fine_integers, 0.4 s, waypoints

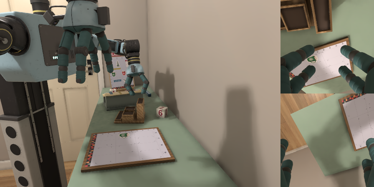R 400 -282 322, 0 0 -100, 0 100 0, 112, tips 19 -66 131, 19 66 131, -19 66 131, -19 -66 131. L 388 152 164, 16 -25 -96, 99 8 15, 38, tips 19 27 131, 19 -27 131, -19 -27 131, -19 27 131. Base. Camera 597 -616 367, -24 94 -26, 97 24 -3
40035,-28175,32227,-8,-31396,-30,11170,1856,-6585,13116,1857,6569,13122,-1857,6569,13122,-1857,-6569,13122,38796,15206,16386,19552,20706,-1008,3751,1856,2702,13101,1857,-2669,13122,-1857,-2704,13148,-1857,2672,13113,0,0,0

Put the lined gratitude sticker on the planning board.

40027,-28143,32238,-10,-31410,-5,11170,1856,-6583,13117,1857,6567,13123,-1857,6567,13123,-1857,-6567,13123,36098,31535,18558,22750,16518,-1193,3745,1856,2657,13122,1857,-2677,13116,-1857,-2711,13142,-1857,2683,13108,-19,6,2
